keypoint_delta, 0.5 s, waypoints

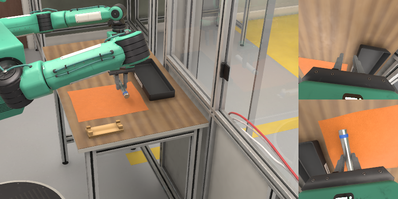R -106 963 1629, 1 100 0, -94 1 -33, 23. L -121 945 1881, 6 98 -20, 95 0 32, 31. Base. Camera 1826, 1 53 84, 100 -2 0

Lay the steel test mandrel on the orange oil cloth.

R500546491478500492522500508 L500500499 B500500500
